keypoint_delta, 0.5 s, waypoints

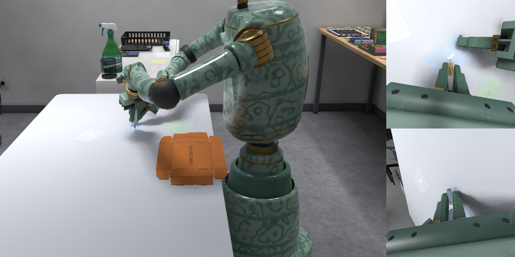R -241 624 1663, -60 69 -41, 47 71 52, 10. L -226 584 1590, -11 92 38, 83 -13 54, 12. Base. Camera 1405, 0 37 93, 100 0 0

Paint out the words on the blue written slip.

R499501500505508505497494495 L500496499490501494509498506 B500500500
